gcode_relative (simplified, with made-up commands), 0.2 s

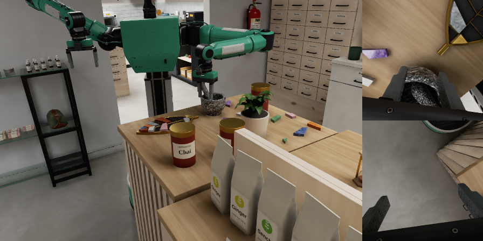R 392 -311 289, 0 0 -100, 0 100 0, 110. L 468 271 124, -1 0 -100, -55 -84 0, 48. Base. Camera 1763 156 581, -91 -1 -41, 2 100 -5

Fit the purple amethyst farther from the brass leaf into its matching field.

T2 G91 G1 X-37.6 Y39.0 Z0.8 A-0.4 B-0.2 C5.1 S48.0
